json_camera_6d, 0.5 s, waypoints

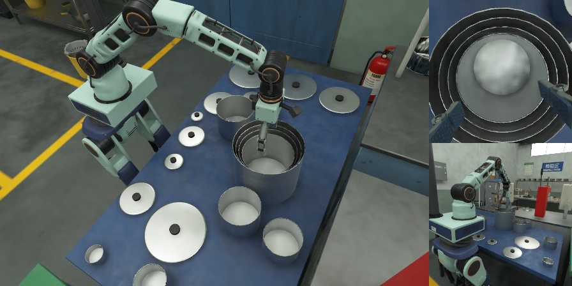R 176 -17 947, 10 63 77, -40 73 -55, 113. Base. Camera 971, -9 -63 -77
{"arm": {"position": [0.176, -0.017, 0.947], "rotation": [0.912, 0.254, -0.321, -0.398, 0.733, -0.551], "gripper": 0.113}, "base": [0.000, 0.000, 0.000]}

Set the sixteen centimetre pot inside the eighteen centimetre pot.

{"arm": {"position": [0.138, -0.101, 1.001], "rotation": [0.966, 0.130, -0.223, -0.241, 0.767, -0.595], "gripper": 0.094}, "base": [0.000, 0.000, 0.000]}
